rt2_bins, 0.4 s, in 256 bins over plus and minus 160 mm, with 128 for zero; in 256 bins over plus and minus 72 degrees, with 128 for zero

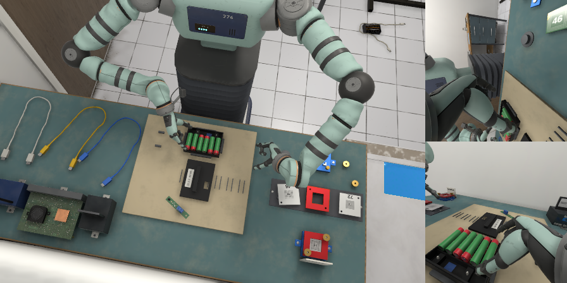R 398 -50 62, 6 65 -76, 100 -2 7, 51, tips 12 -4 104, 12 82 105, 5 37 62. L 437 205 99, 5 -67 -74, 100 -1 7, 50, tips 12 3 105, 12 -82 105, 6 -37 62. Base. Camera 842 96 1200, -36 -4 -93, -17 99 2

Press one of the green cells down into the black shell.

0 115 136 133 100 131 127 96 128 128 128 128 128 128 128 128 128 128 128 128 128 128 128 96 128 128 128 128 128 128 128 128 128 128 128 128
